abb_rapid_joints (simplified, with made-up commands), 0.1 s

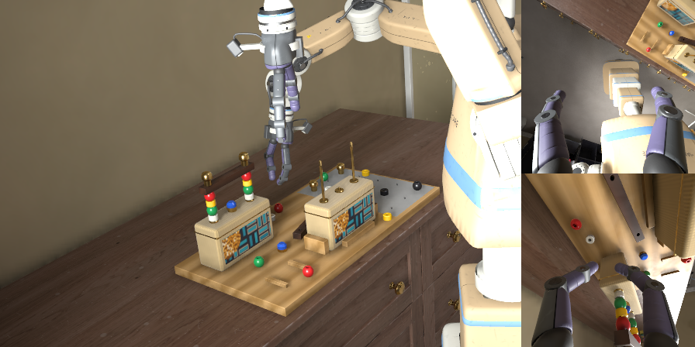R joints 106 34 -125 74 -54 19 8, 514 -314 154, 15 15 -98, -60 80 3, 24, tips 0 -23 145, 0 18 145. L joints 162 0 -145 84 -49 76 -104, 375 164 474, 0 0 -100, 0 -100 0, 126, tips 0 75 146, 0 -74 147. Torso joints 550. Base. Camera 158 1274 858, 22 -89 -39, -97 -19 -12
T_ROB_R: MoveAbsJ [105.5,33.7,-124.7,74.1,-54.3,19.3,7.8], v10, fine, tool0;
T_ROB_R: g_MoveTo 24.3;
T_ROB_R: Set_thumb [0.0,-23.2,145.2];
T_ROB_R: Set_index [0.0,17.7,145.0];
T_ROB_L: MoveAbsJ [162.1,-0.4,-144.6,83.6,-48.6,76.0,-103.7], v10, fine, tool0;
T_ROB_L: g_MoveTo 126.1;
T_ROB_L: Set_thumb [0.0,74.6,146.0];
T_ROB_L: Set_index [0.0,-74.0,146.6];
Set_torso [549.7];
Set_base [0.0,0.0,0.0];

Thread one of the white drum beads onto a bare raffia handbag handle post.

T_ROB_R: MoveAbsJ [98.8,32.4,-126.5,64.9,-47.8,20.6,-0.5], v400, fine, tool0;
T_ROB_R: g_MoveTo 29.8;
T_ROB_R: Set_thumb [0.0,-24.2,145.8];
T_ROB_R: Set_index [0.0,24.4,146.4];
Set_base [0.1,0.1,0.0];
